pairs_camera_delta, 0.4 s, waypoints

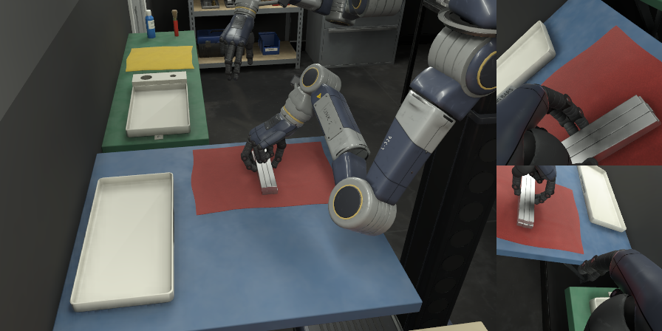R -18 -271 1254, 0 83 56, -40 51 -76, 96, tips 15 -12 123, 24 105 124, 6 106 125, -10 40 66, -22 39 60. L 39 -4 1078, 0 83 56, 99 -7 10, 32, tips 15 -24 124, 23 -72 125, 6 -72 125, -11 -43 56, -22 -42 51. Base. Camera 630, 0 -83 -56

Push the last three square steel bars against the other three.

R: position x=+0 y=+0 z=+0 thumb thumb_x=+0 thumb_y=+0 thumb_z=+0 index index_x=-1 index_y=+0 index_z=+0 middle middle_x=-1 middle_y=+0 middle_z=+0 ring ring_x=+0 ring_y=+0 ring_z=+0 little little_x=+0 little_y=+0 little_z=+0 | L: position x=+0 y=+0 z=+0 grip=+11 thumb thumb_x=+0 thumb_y=+8 thumb_z=+0 index index_x=+0 index_y=-5 index_z=+0 middle middle_x=+0 middle_y=-5 middle_z=+0 ring ring_x=+0 ring_y=+2 ring_z=+4 little little_x=+1 little_y=+2 little_z=+3 | base forward=+0 left=+0 turn_left=+0.0
